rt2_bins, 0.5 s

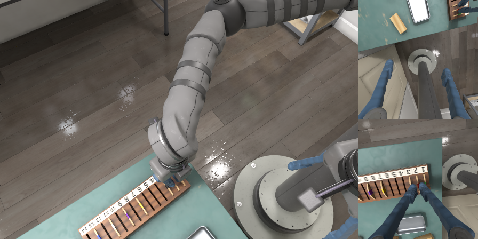R 602 -139 66, 0 0 -100, -97 -24 0, 6. L 411 61 272, 0 0 -100, -20 -98 0, 124. Camera 694 58 774, -22 -44 -87, -91 41 3

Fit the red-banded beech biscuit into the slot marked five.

0 128 128 115 128 128 128 239 128 128 128 128 128 128 0
